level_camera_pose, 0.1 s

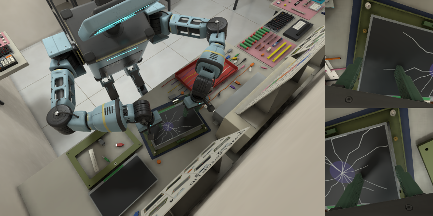R -75 845 382, 14 99 7, -89 15 -43, 61. L 115 844 474, -14 99 -7, -89 -16 -44, 61. Base. Camera 907, -3 86 51, 100 4 0
R481711345514599507411515457061 L529711368486599493411484456061 B500500500

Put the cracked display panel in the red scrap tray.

R486708355516599507410517460060 L532708375484598493410482460060
